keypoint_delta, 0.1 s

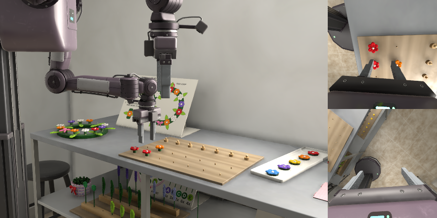R 0 104 806, 0 100 0, 9 0 -100, 110. L -63 366 1317, 0 100 0, 70 0 71, 50. Base. Camera 434, 0 18 98, 100 -1 0

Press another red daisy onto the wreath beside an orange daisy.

R500500500 L503500472495501502504500494 B500500500
